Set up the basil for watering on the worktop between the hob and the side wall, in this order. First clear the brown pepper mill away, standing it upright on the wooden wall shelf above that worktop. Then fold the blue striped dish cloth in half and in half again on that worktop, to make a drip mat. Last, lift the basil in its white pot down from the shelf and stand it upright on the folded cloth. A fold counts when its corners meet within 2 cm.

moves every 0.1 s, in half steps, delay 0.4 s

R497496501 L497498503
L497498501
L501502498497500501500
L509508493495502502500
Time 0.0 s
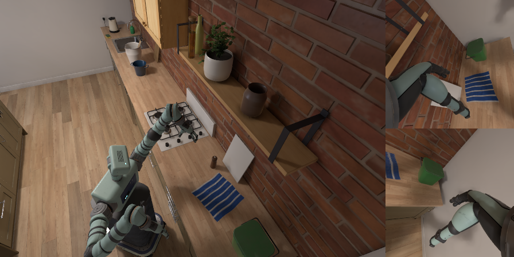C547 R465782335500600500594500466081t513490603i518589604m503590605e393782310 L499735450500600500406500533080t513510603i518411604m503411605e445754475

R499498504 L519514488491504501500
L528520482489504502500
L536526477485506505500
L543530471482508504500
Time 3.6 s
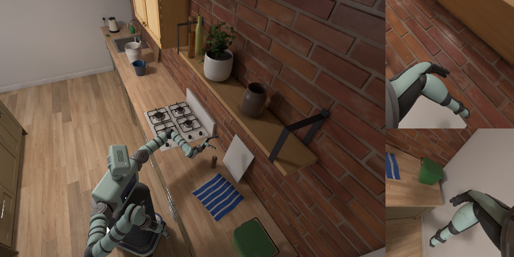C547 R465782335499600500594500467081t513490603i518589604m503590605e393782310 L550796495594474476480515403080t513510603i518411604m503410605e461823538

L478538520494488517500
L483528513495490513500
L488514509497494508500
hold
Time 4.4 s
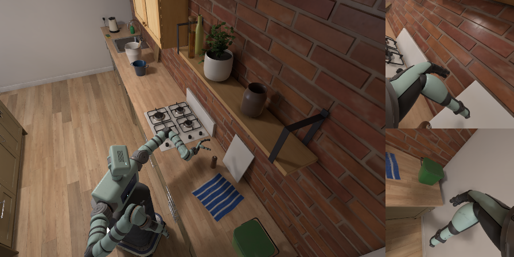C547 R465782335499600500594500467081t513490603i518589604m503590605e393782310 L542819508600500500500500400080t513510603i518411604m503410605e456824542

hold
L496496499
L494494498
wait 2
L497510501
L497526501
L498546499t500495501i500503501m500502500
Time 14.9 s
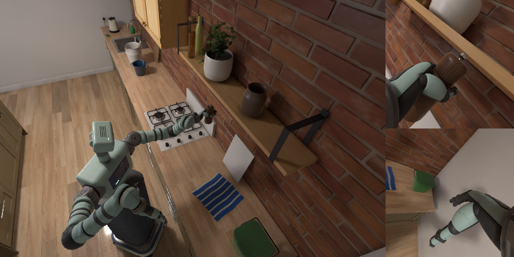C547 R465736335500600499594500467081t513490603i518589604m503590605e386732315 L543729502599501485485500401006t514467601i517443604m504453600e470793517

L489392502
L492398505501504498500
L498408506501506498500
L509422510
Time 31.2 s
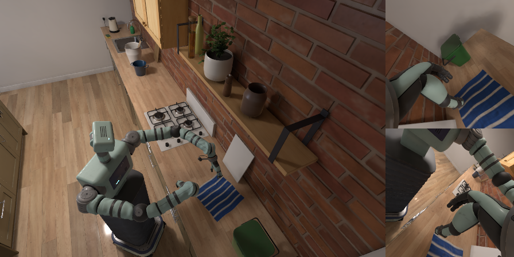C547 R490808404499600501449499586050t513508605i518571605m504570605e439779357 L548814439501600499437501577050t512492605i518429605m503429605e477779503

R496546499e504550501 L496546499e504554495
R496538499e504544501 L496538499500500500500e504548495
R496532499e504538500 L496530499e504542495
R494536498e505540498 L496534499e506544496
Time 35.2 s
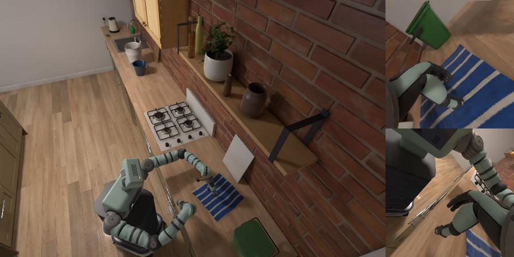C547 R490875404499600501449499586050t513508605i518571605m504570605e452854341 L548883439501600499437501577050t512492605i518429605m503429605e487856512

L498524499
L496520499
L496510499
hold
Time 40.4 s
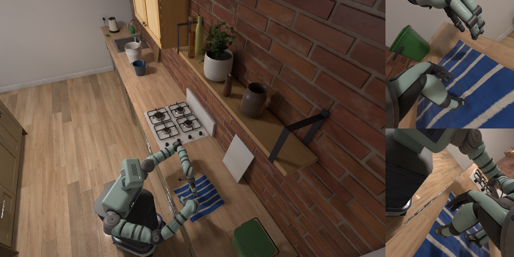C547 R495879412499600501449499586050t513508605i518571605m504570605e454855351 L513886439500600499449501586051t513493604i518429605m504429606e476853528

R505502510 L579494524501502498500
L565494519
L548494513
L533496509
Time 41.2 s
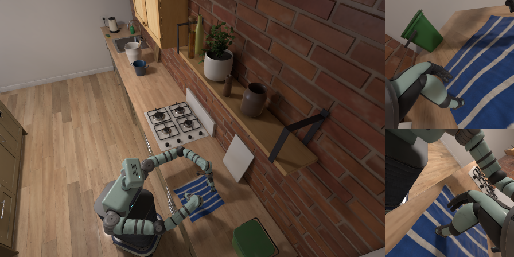C547 R501883421499600501449499586050t513508605i518571605m504570605e456854363 L547884449499600499450501587050t513492604i518429605m504429606e484856517

R495528502500498500500 L498526499
R495534502 L496534499500498500500
R495536502 L496536499
R494532500501498498500 L496532499500498500500
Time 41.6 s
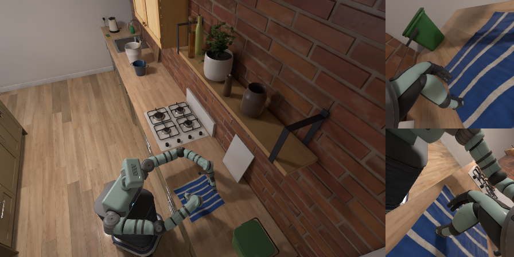C547 R501883421499600501449499586050t513508605i518571605m504570605e456854363 L549884450500600499450501587050t513492604i518429605m504429606e484856516

R494526498 L496526499
R496514499 L496512499
R496502499
hold
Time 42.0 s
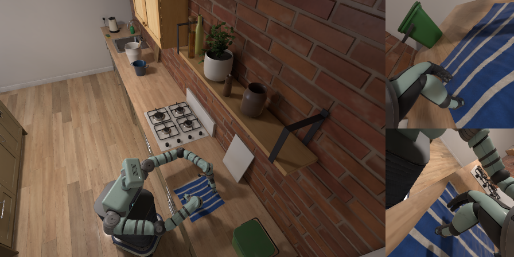C547 R501891422499600501448499586050t513508605i518571605m504570605e456860364 L549892450500600499448501586050t513492604i518429605m504429606e483861517

hold
L498502499m499500500
R496504499 L498504499
R496510499 L498508499m499500500
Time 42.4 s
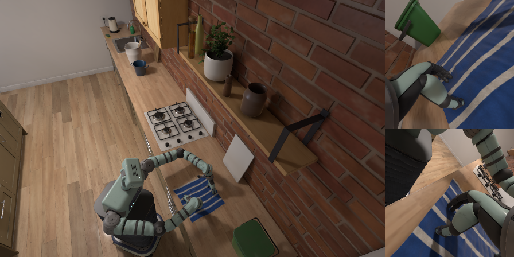C547 R501894422500600501448499585050t513508605i518571605m504570605e455861364 L549895450500600499448501585050t513492604i518429605m504429605e483862517

R499512497
Rt501501500
R501510498m500501500 Lt501500501
Lm501501501
L500506500t501500501
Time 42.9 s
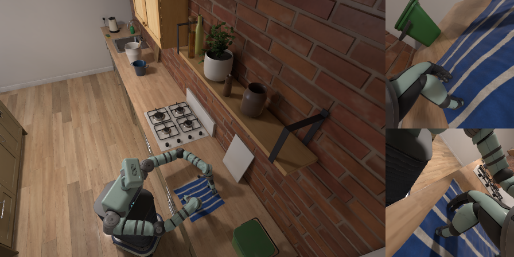C547 R500895422500600501448500585051t512507605i518571605m504570605e455861364 L549895450500600499448501585050t512492604i518429605m503429605e483862517

Rt501502499
Rt501503500i500497500m500498500 Lt501498500i500503500m500503500
Rt501505500i500495500m500495500 Lt501497500i500505500m500505500
Rt501506500
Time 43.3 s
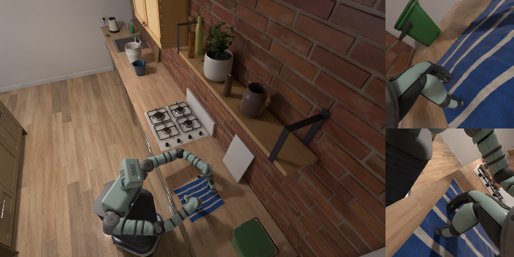C547 R500895422501600500448500585051t512507605i518571605m504570605e455861364 L549895449500600499448501585050t512492605i518429605m503429605e483862517

Ri500495500m500495500 Lt500496500i500505500m500505500
Ri500495500m500495500 Li500505500m500505500
Rt500506500i500495500 Lt500496500i500505500m500505500
Ri500495500m500496500 Li500505500m500505500
Ri500495500m500496500 Li500505500m500505500
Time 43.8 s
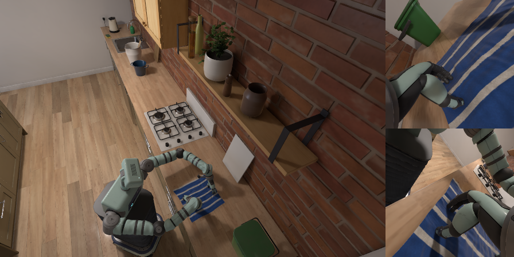C547 R500895422500600501448500585047t512508604i518568605m504567605e455861364 L549895450500600499448501585045t512491605i518433605m503433605e483862517

Rt501506500i500495500m500496500 Lt501495500i500505500m500505500
Ri500495500m500496500 Li500505500m500505500
Ri500495500m500496500 Lt501494500i500505500m500505500
Rt501505500m500496500 Lt500494500i500505500m500505500
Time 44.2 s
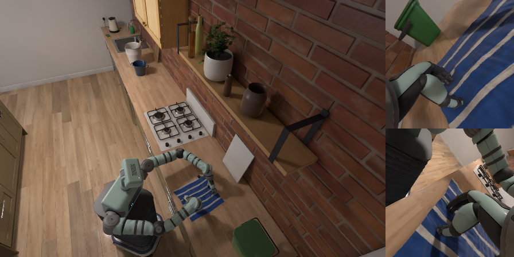C547 R500895422500600501448499585039t512511604i518564605m504562605e455861364 L549895450500600499448501585039t512491605i518439605m503440605e483862517

Ri500496500m500496500 Lt500494500i500505500m500505500
Ri500496500m500496500 Lt500493500i500505500m500505500
Rt500504500i500496500m500496500 Li500505500m500505500
Rt500504500i500496500m500496500 Lt501493500i500505500m500505500
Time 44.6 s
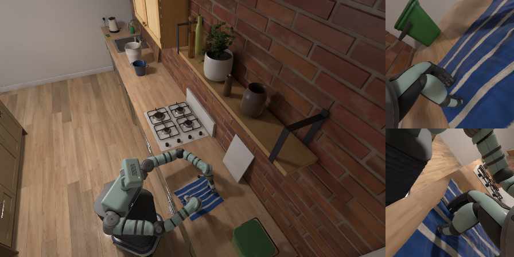C547 R500895422500600501448499585033t512514604i518560605m504558605e455861364 L549895450500600499448501585032t512489605i518444605m503445605e483862517

Ri500496500m500496500 Lt501493500i500505500m500505500
Rt500504500i500496500m500496500 Lt501492500i500506500m500505500
Ri500496500m500496500 Lt500492500i500506500m500505500
Rt501504500i500496500m500496500 Lt500491499i500506499m500505500
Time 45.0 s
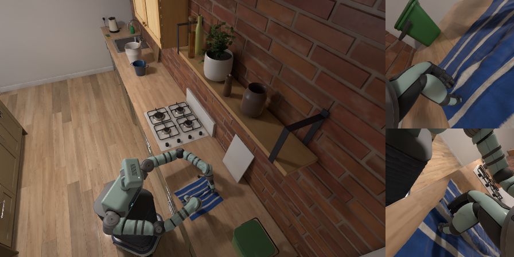C547 R500895422500600501448499585026t512516604i517556605m504554605e455861364 L549895450500600499448501585023t512485605i518449605m504450605e483862517

Ri500496500m500496500 Lt500491499i500506499m500505500
Rt501504501m500496501 Lt500491500i500505499m500505500
Rt501504501i500497501m500496501 Lt501493500i500504499m500504500
Rt500504500i500497500m500496500 Lt501493500
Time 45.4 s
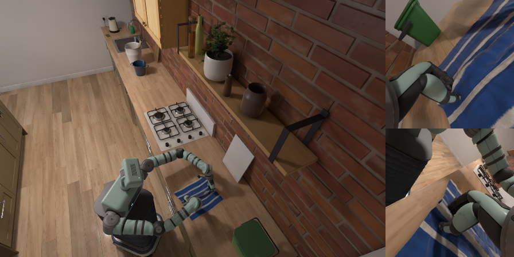C547 R500895422500600501448499585019t512518604i517551605m504549605e455861364 L549894450500600499448501585012t512480605i518456606m503456605e483862517

Rt501506500i500496500m500495500 Lt501491499
Rt501507500i500495500m500495500 Lt501494499
Rm500496500 Lt501487496i499505498m500503498
Rt501506500i500495499 Lt502481493i498510495m501506497
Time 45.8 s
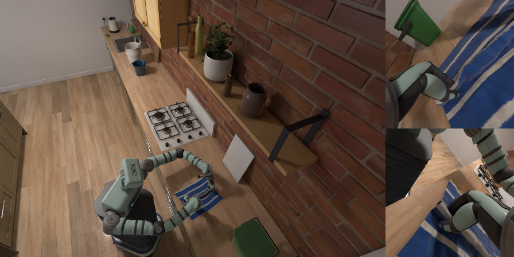C547 R500895422500600501448500585011t512521605i517547605m504543605e455861364 L549894450500600499448501585000t512475605i518461604m503462605e483862517

Rt500506500i501495499 Lt503476491i498513494m501507496
Rt501504499i500498499
Rt501511497i499494498m500496498
Rt502519493i498489495m500493496
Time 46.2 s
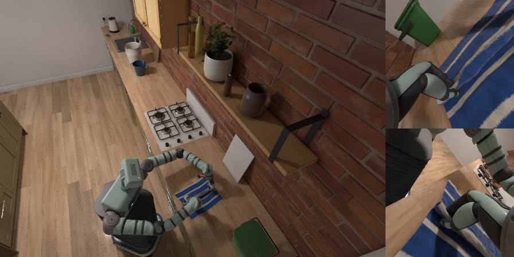C547 R500895422500600501448500585002t512526604i517542605m504539605e455861364 L549894450500600499448501585000t512473605i518461604m503462605e483862517

Rt503521492i498488494m501493496
hold
hold
R499494497 L500494500
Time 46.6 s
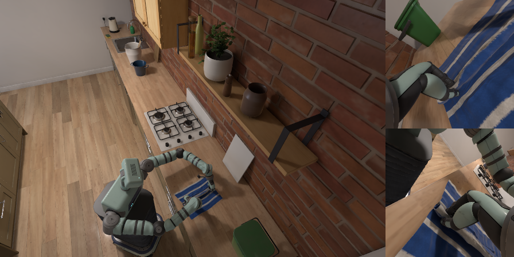C547 R500895422500600501448500585000t512528604i517539604m503538605e455861364 L549894450500600499448501585000t512473605i518462604m504462605e483862517

R499478497 L500478500
R498460499t502520493 L501456498
R496446499500502500500 L499442497
R498434499 L501434498501502498500
R503428499500502500500 L505428498
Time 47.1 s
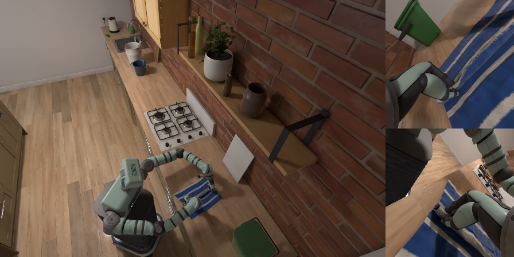C547 R501894422500600501448500585000t513529604i519539604m502537605e456861364 L549894450500600499448501585000t512472605i518462604m504462605e483862517

R508426501500502500500t502520492 L511424498500502500500
R510424501500502500500 L513422498
R507424505500504500500 L511424500500502500500
R503432510 L507432505500504500500
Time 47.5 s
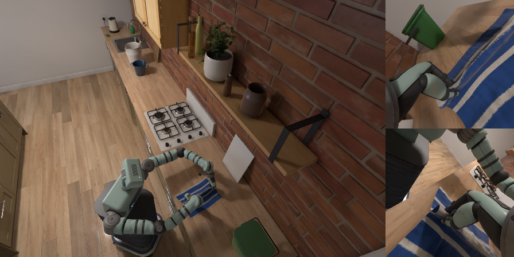C547 R502884422500600501448499586000t513530604i519539605m502537605e456854365 L550883449500600499449501586000t512472605i518461604m504462605e485857516

R490468522 L493466521
R477504536 L482502534
R473526539 L478526539
R474534537 L478534539
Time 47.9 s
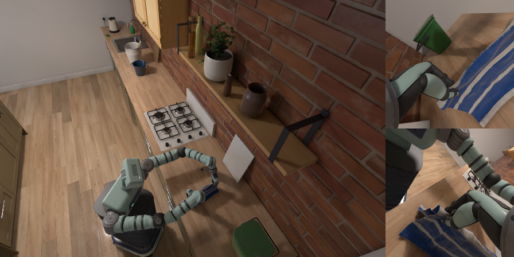C547 R504867423500600501450499587000t513530604i519539605m502537605e456841372 L553867449500600499450501586000t512472605i518461604m504462605e487849511

R474538537 L475536540
R471540539 L473538541
R468540542 L472540543
R470538542 L472540543
